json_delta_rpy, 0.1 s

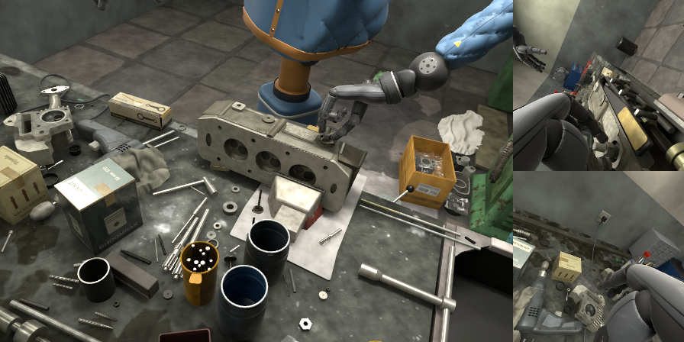R 524 79 366, 0 0 -100, 100 0 0, 96, tips 17 -13 122, 29 106 123, 6 107 125, -18 107 121. L 219 426 183, 45 6 -89, -51 84 -20, 7, tips 15 -29 123, 25 -61 125, 6 -44 70, -13 -40 62. Camera 712 892 647, -42 -61 -68, -87 49 9

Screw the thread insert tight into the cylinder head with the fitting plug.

{"left": {"position": {"x": 0.4, "y": 0.0, "z": -0.3}, "grip": 0.06, "index": {"index_x": 0.3, "index_y": 0.9, "index_z": -0.7}}}
